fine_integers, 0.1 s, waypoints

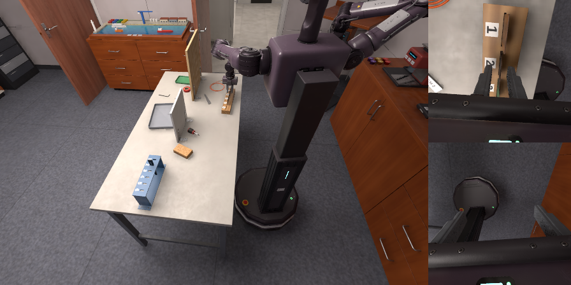R 326 -300 389, 0 0 -100, 0 -100 0, 110. L 578 238 69, -1 0 -100, -28 -96 0, 24. Base. Camera -786 438 1006, 67 -3 -75, -8 -100 -4
32597,-30045,38948,-31395,2,29,11000,57756,23787,6864,-31065,4489,195,2406,0,0,0

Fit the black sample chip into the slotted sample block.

32600,-30012,38966,-31400,3,14,11000,57710,23701,8876,-31085,4341,134,2406,48,-5,-1
